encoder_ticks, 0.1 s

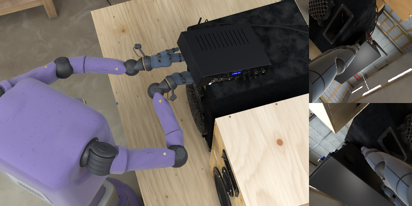R joints 49 47 -57 108 -32 -82 -99, 567 -381 1495, 61 -37 70, 58 -39 -71, 26, tips 51 88 63, 26 130 84, 7 130 84. L joints 77 -19 -84 48 -64 -19 -44, 571 -269 1549, 38 -52 77, -46 61 64, 26, tips 51 -88 63, 26 -130 84, 7 -130 84. Torso joints 699. Camera -371 -827 3275, 36 26 -90, 49 -87 -6
2605,2583,1405,3274,1685,1112,920,26,51,88,63,26,130,84,7,130,84,2927,1833,1089,2594,1324,1833,1553,26,51,-88,63,26,-130,84,7,-130,84,699

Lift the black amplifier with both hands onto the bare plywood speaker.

2613,2581,1408,3233,1691,1150,932,26,51,88,63,26,129,85,7,129,85,2925,1829,1097,2594,1277,1818,1588,11,51,-88,63,26,-122,93,7,-122,93,699
